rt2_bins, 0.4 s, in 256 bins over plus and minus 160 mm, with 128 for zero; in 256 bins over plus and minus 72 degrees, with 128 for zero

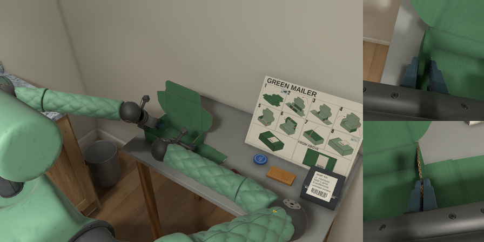R 748 117 35, 82 -1 -57, -1 -100 0, 3. L 772 328 45, 66 -5 -75, -3 -100 3, 20. Base. Camera -44 -540 1007, 58 52 -63, 62 -78 -7

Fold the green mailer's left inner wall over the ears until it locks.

0 129 129 127 128 128 128 255 132 126 138 128 128 125 230 128 128 128
